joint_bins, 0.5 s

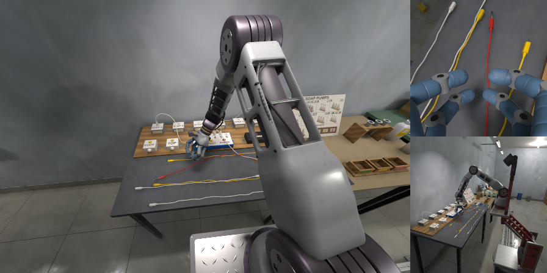R joints -8 53 102 44 55 -51, 682 210 102, -36 52 -77, 89 43 -13, 22, tips 18 -19 131, 18 19 130, -18 13 146, -18 -13 146. Torso joints 517. Base. Head -6 45. Camera 231 182 692, 71 -7 -70, -10 -100 0

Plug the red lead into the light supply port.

105 150 140 222 144 62 45 128 128 128 128 128 128 128 128 128 128 128 128 128 128 128 128 128 128
